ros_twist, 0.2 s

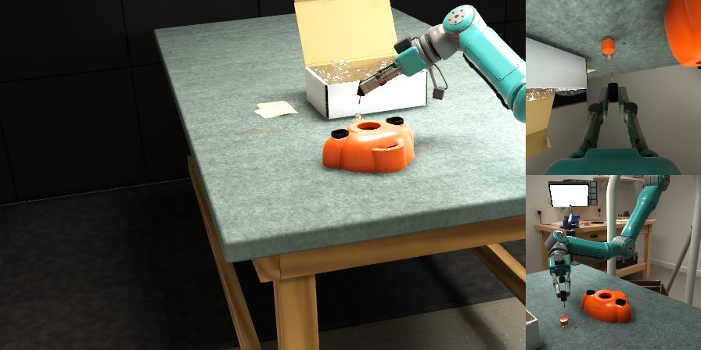R 986 -385 109, 81 29 -51, -32 95 4, 15. Camera 262 1054 584, 54 -75 -39, -83 -55 -7

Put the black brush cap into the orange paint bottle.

twist: {linear: {x: 0.013, y: -0.008, z: -0.046}, angular: {x: -0.02, y: 0.00, z: 0.01}}
gripper: {position: 0.000}
